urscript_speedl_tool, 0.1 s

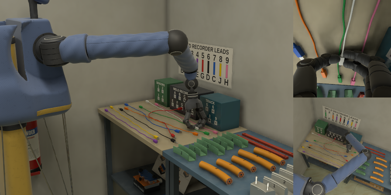R 273 734 2005, 8 98 -18, 87 2 50, 7, tips 0 -17 158, 15 12 159, -15 14 160. Base. Camera 739, 0 26 97, 100 2 0

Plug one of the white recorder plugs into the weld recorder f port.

speedl(in_tool([0.000, 0.000, 0.000, 0.00, 0.00, 0.00]), a=5)
rq_move(255)
set_thumb([0.000, 0.000, 0.000])
set_index([0.000, 0.000, 0.000])
set_middle([0.000, -0.012, 0.009])
set_base([0.000, 0.000, 0.00])
